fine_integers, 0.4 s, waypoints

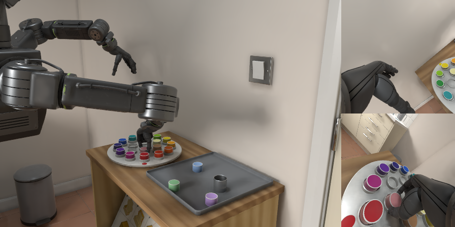R 491 -12 37, 0 0 -100, -9 100 0, 19, tips 12 17 104, 12 58 105, 6 38 53, -8 36 47, -18 35 42. L 536 216 303, 0 0 -100, -100 0 0, 81, tips 13 10 103, 18 -89 104, 3 -90 105, -11 -90 102, -24 -88 86. Base. Camera -52 -960 481, 55 79 -27, 82 -58 -1
49112,-1189,3654,-1454,31380,25,1852,1236,1692,10436,1246,5821,10522,558,3787,5302,-813,3598,4671,-1849,3530,4240,53557,21609,30341,22203,-22203,-24,8060,1263,1035,10330,1773,-8903,10426,333,-8953,10525,-1054,-9010,10210,-2365,-8790,8573,0,0,0

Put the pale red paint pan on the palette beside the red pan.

49087,-1189,3394,-1416,31386,-79,1967,1215,1580,10435,1228,5950,10530,558,3689,5417,-822,3568,4696,-1825,3532,4239,53543,21553,30385,22212,-22210,-18,8060,1263,1035,10330,1774,-8903,10426,333,-8953,10525,-1054,-9010,10210,-2365,-8790,8573,10,4,0
